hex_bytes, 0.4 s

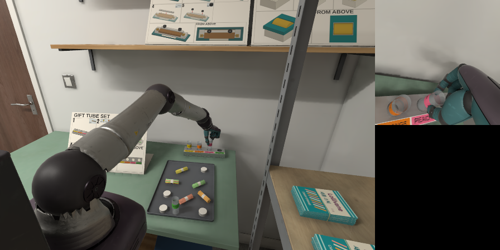R 134 529 974, 3 100 3, 63 -4 77, 11, tips 15 29 124, 15 66 126, 7 44 66, -10 41 60, -21 40 54. Base. Camera 612, 0 40 92, 100 -1 0

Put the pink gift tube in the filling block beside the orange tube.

7FF7FD82E800800800FFF800800800800800800800800800800800800800800800800800800
